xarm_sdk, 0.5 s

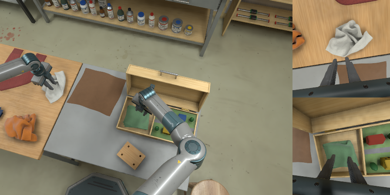R 662 -208 115, 2 15 -99, -31 -94 -15, 42. L 682 361 131, 0 0 -100, 100 -2 0, 28. Base. Camera 267 -339 1265, 39 10 -92, 25 -97 0
right.set_servo_cartesian([662.3, -208.3, 114.6, -171.4, 1.3, -17.8])
right.set_gripper_position(277)
left.set_servo_cartesian([682.2, 360.6, 131.4, -179.8, 0.2, 88.6])
left.set_gripper_position(185)
base.move(0.0, 0.0, 0.0)

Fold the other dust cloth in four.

right.set_servo_cartesian([671.3, -133.7, 133.5, -179.4, 0.4, -40.3])
left.set_servo_cartesian([710.8, 327.8, 132.7, -180.1, 0.1, 87.8])
left.set_gripper_position(205)
base.move(-0.1, 0.0, 0.0)
